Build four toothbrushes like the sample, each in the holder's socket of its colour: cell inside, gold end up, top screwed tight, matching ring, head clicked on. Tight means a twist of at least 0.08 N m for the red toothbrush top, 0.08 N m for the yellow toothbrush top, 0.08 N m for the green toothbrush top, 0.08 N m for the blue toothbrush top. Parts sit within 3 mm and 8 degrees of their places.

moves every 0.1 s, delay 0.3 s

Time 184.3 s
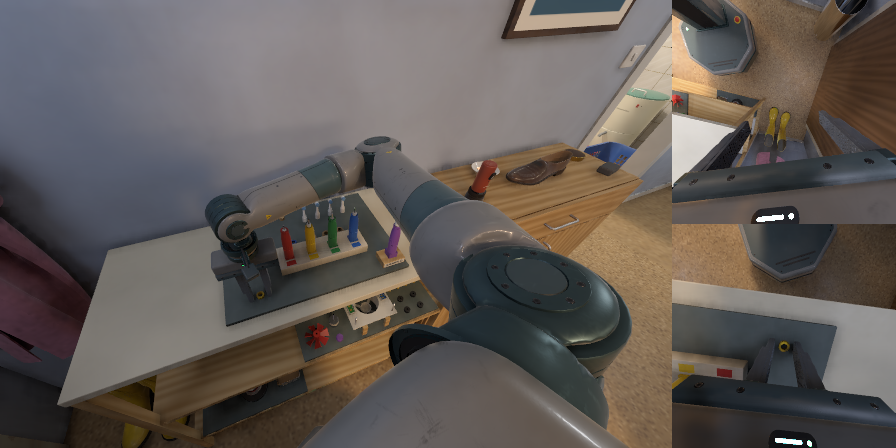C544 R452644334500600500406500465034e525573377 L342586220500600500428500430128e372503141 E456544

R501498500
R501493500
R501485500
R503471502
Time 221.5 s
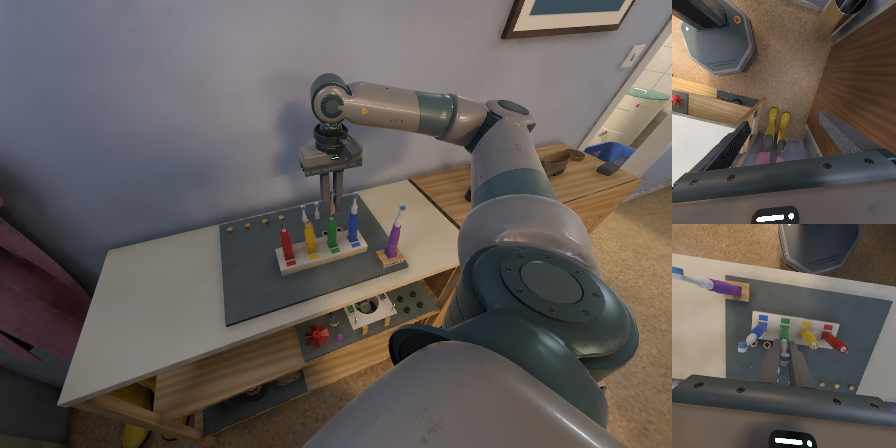C544 R497606372500600500406500465015e581554373 L341586220500600500428500430128e371503141 E456544

R501504499
R501503499
R501502499
hold
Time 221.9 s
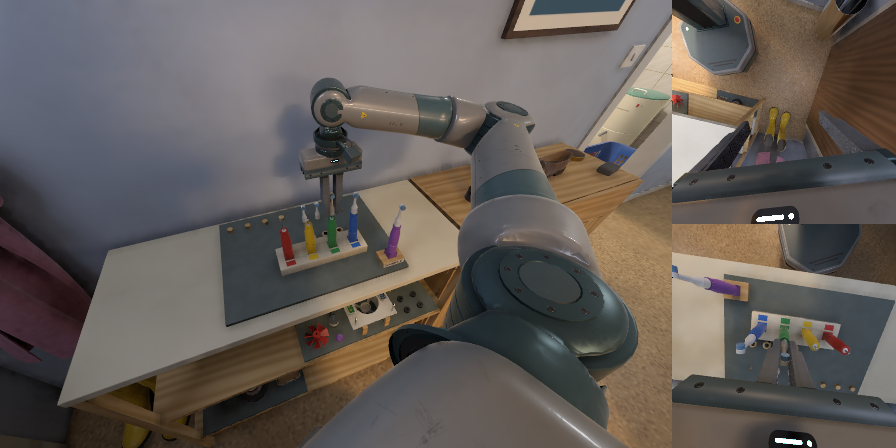C544 R497608372500600500406500465015e581554373 L341586220500600500428500430128e371503141 E456544

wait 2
R501504500
R501508500
R501511500
R501512499
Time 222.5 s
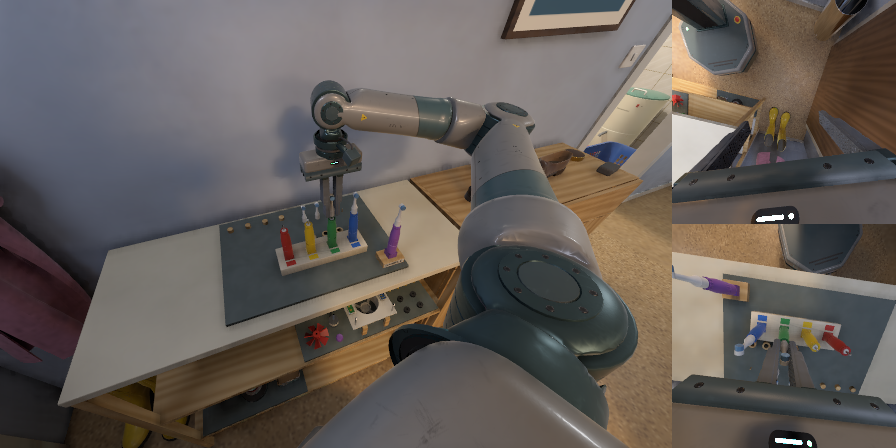C544 R497608372500600500406500465015e581554373 L341586220500600500428500430128e371503141 E456544

R501511499
R502511499
R501505500
R502500500
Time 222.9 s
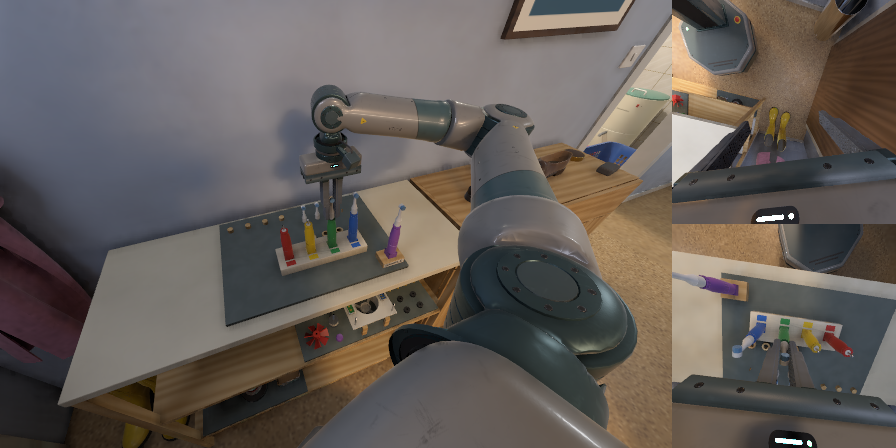C544 R497611372500600500406500465015e581555373 L341586220500600500428500430128e371504142 E456544

R501497500
R501494500
R501493499
hold
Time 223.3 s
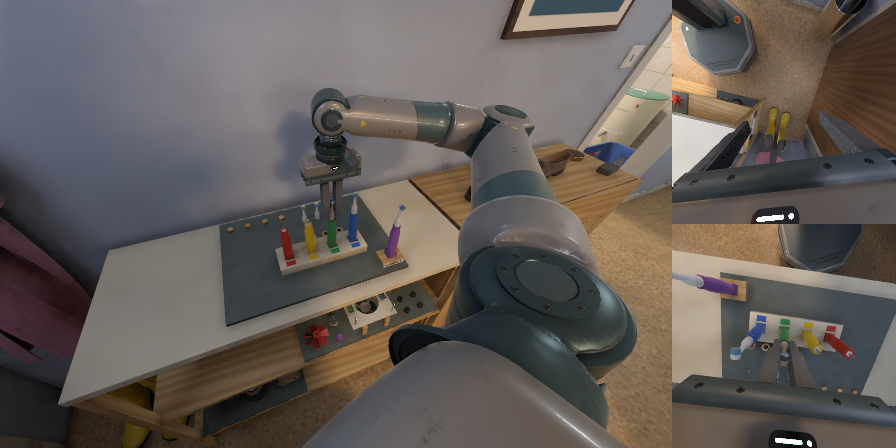C544 R497611372500600500406500465015e581555373 L341587220500600500428500430128e371504142 E456544

hold
hold
hold
hold
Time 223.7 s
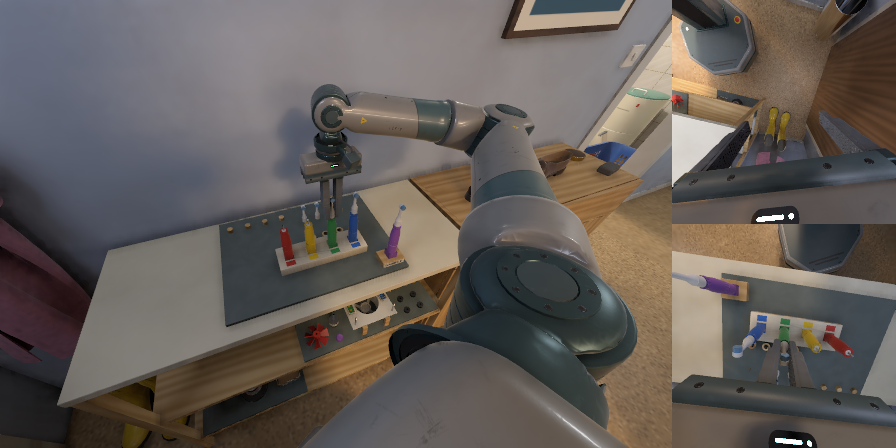C544 R497610372500600500406500465015e581555373 L341586220500600500428500430128e371503141 E456544

hold
R501502499
R501505499500500500514
hold
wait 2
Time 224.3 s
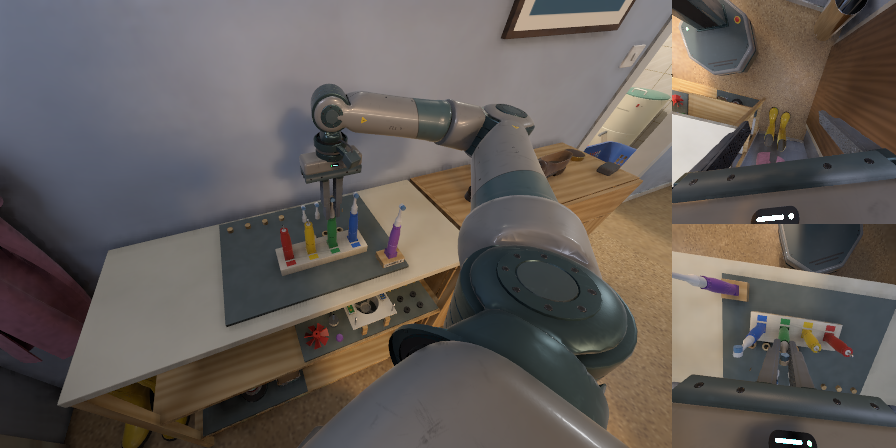C544 R497610372500600500406500465015e581555373 L341586220500600500428500430128e371503141 E456544

R501499499
R501493499
R501484499
R500469500
R500459501
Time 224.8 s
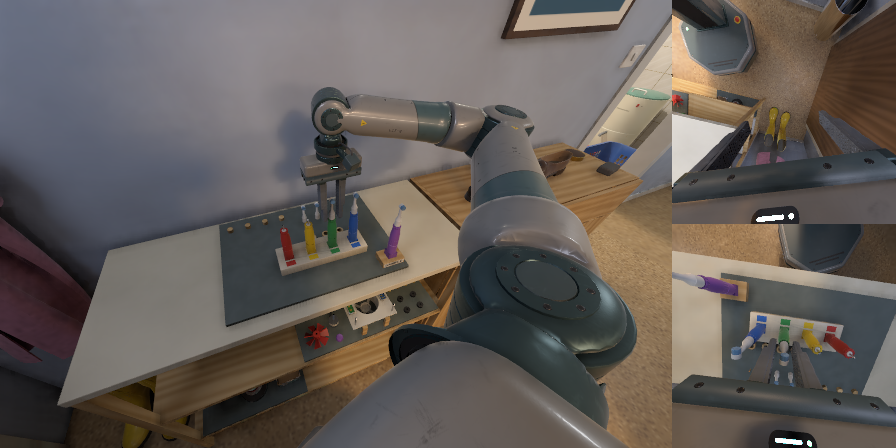C544 R497611372500600500406500465029e581555373 L341586220500600500428500430128e371503141 E456544

R498461505e492485503 Le499499503
R496472512500500500495
R491492527
R486509539
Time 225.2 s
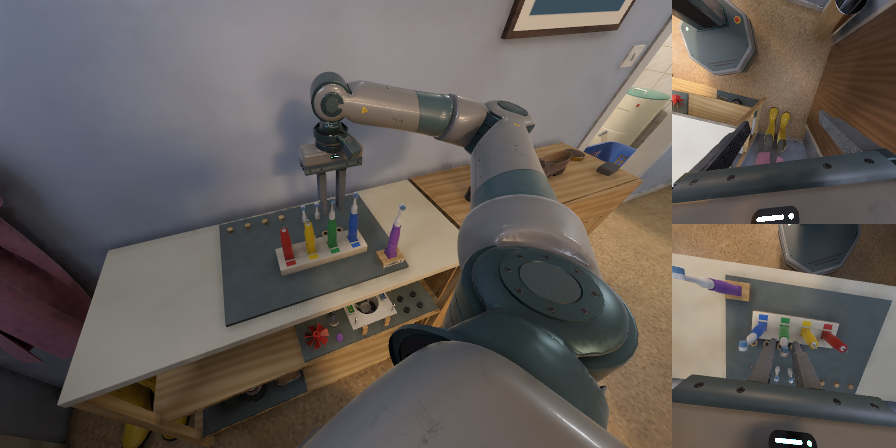C544 R497601372500600500406500465029e579552373 L341586220500600500428500430128e371503141 E456544

R483524549
R482531553
R482538553
R483541550
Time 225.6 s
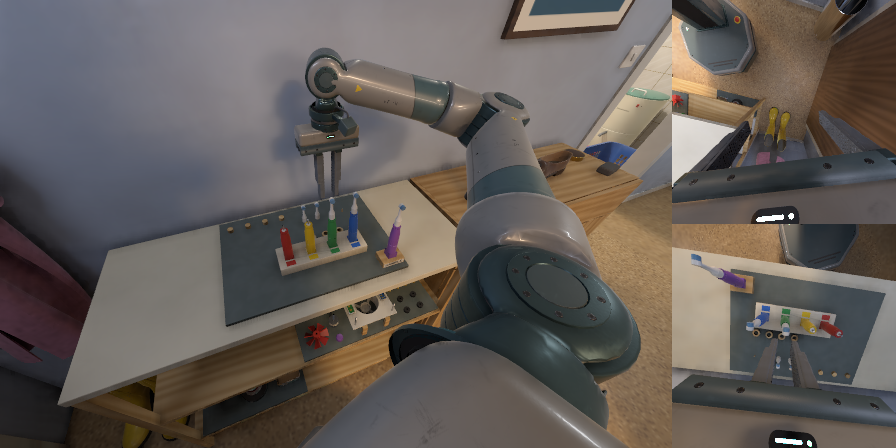C544 R493599382500600499406500465024e574552375 L341586220500600500428500430128e371503141 E456544

R485544543502501501500
R488543535
R492537523
R496529513
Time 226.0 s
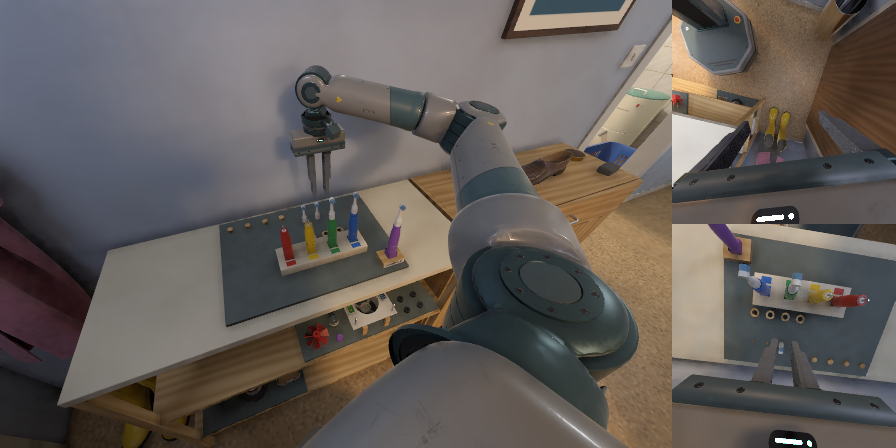C544 R487611399500600498406500465024e567557377 L341586220500600500428500430128e371503141 E456544

R499518505
R500510501
hold
R501501499
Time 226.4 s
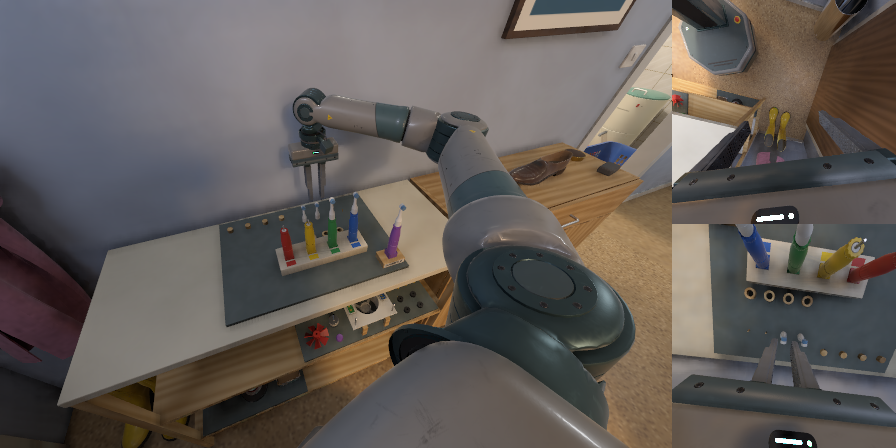C544 R484624407500600499406500466024e564561377 L342586219500600500428500430128e372503141 E456544

hold
hold
hold
R501506499500499500500
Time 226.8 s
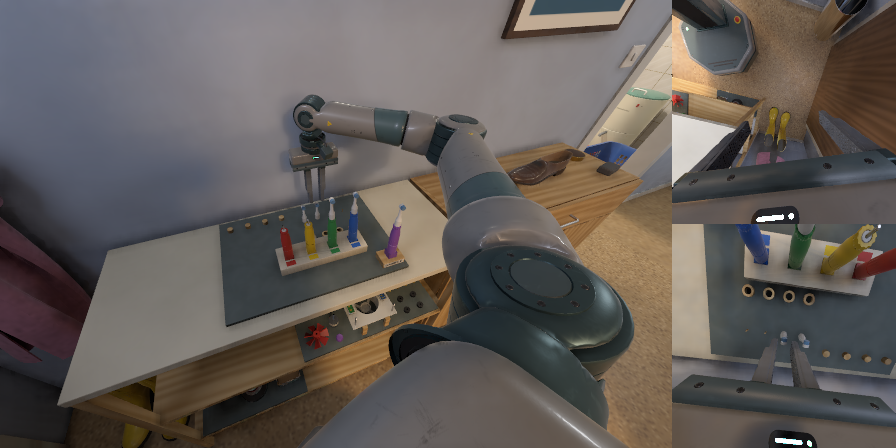C544 R484626408500600500406500466024e564562377 L342586220500600500428500430128e371503141 E456544

R501514499
R501528499
R500538500500499500500e497513499
R501540500e497512499
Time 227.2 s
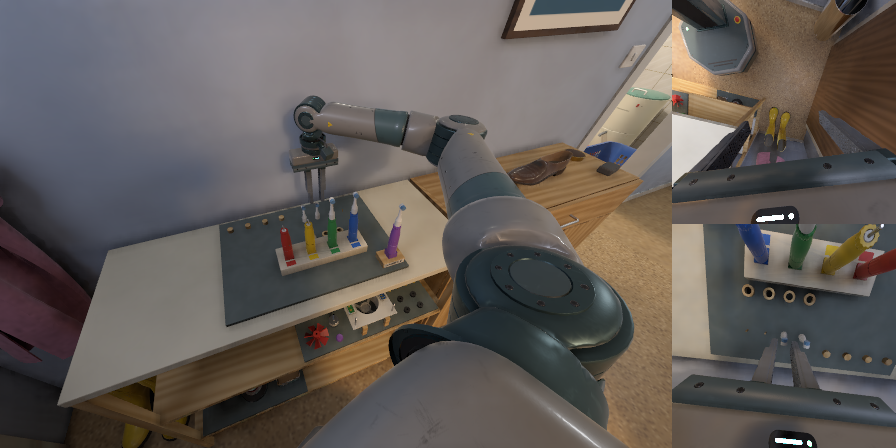C544 R484628408500600500406500465024e564562377 L342586220500600500428500430128e371503141 E456544

R501535499
R501523499
R501514499
hold
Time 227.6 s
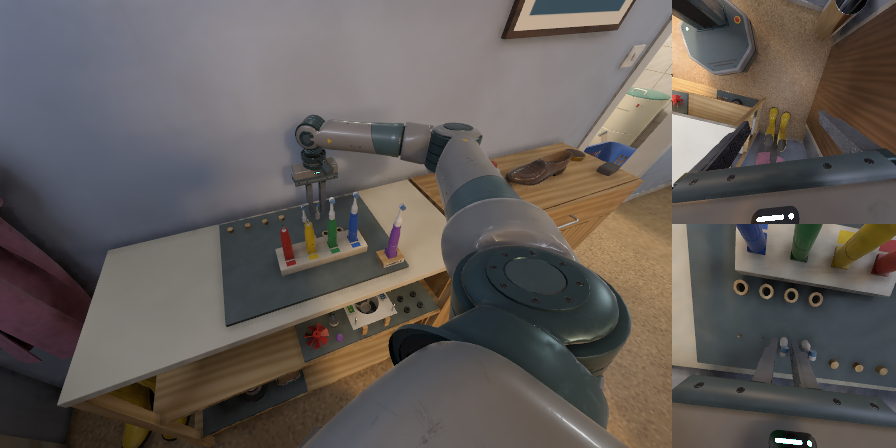C544 R484640408500600500407500464024e563566377 L342586220500600500428500430128e371503141 E456544

hold
hold
R500499499500500500476
hold
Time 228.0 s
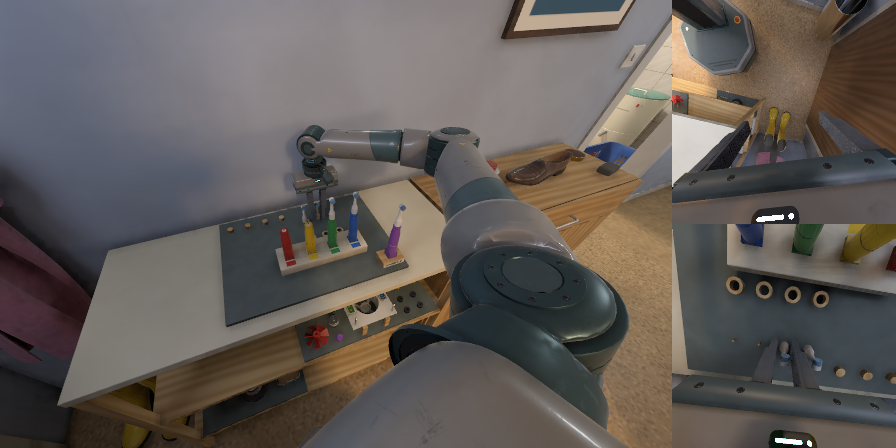C544 R484644408500600500407500464024e563568377 L342586220500600500428500430128e371503141 E456544

hold
R501499500
R501498500
R501493500
R501486499
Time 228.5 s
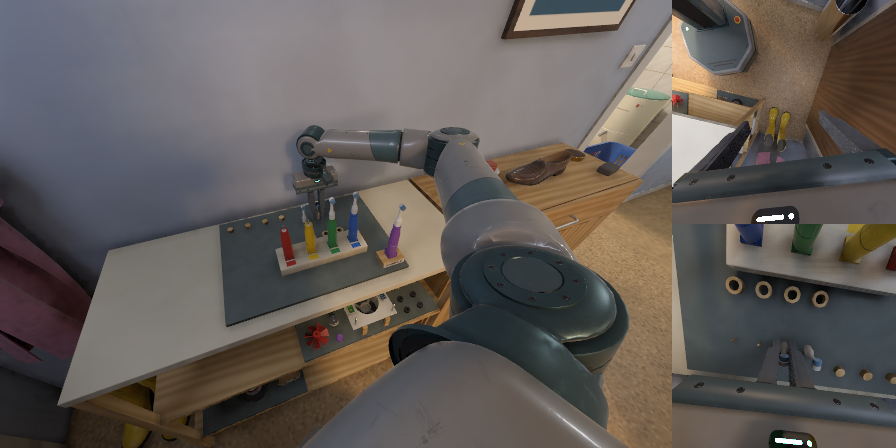C544 R484644408500600500407500464015e563568377 L342586220500600500428500430128e371503141 E456544

R501472498
R501460496
R500450489
R499446479
R499448468
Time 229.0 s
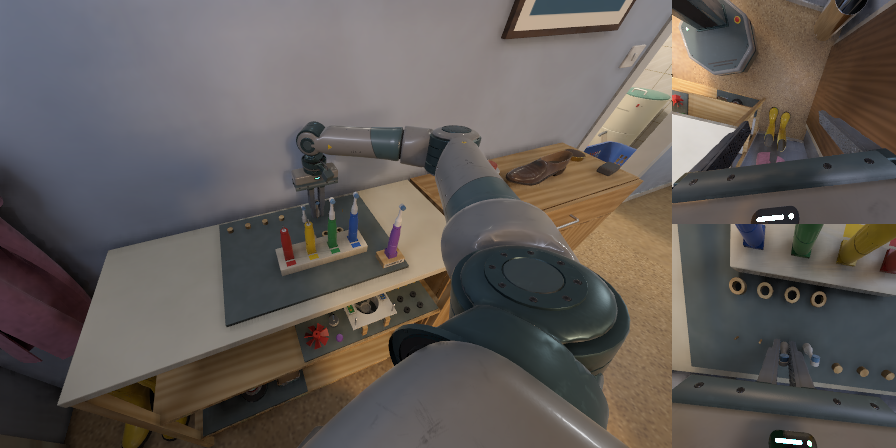C544 R484639407500600500407500464015e564565377 L342586219500600500428500430128e371503141 E456544

R499452460
R499457453
R498462448
R498467444499501500500
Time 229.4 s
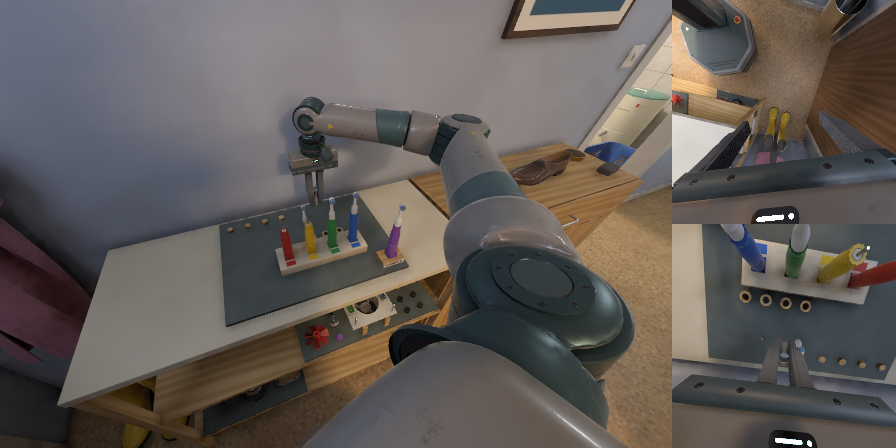C544 R484621400500600501407500464015e566559377 L342586220500600500428500430128e371503141 E456544

R498471443
R498477446e494490502
R498482452e491490503
R498491465
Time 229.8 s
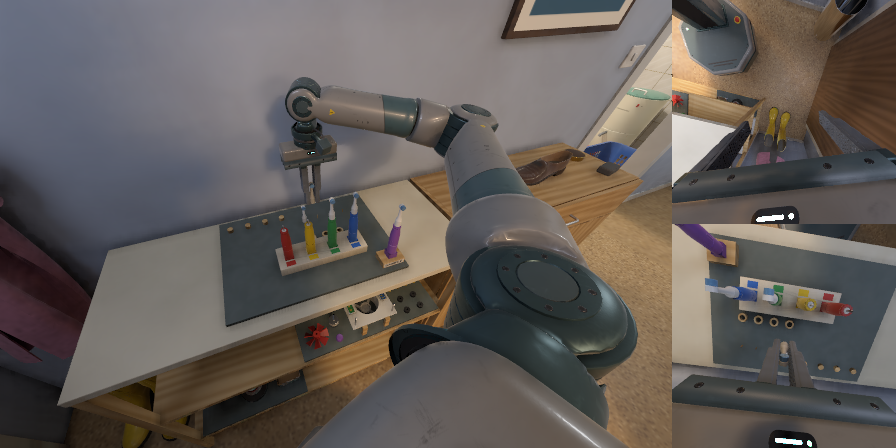C544 R483608383499600501406500465015e567555377 L342586220500600500428500430128e371503141 E456544

R499499477
R500503489
R501504495
R501504498
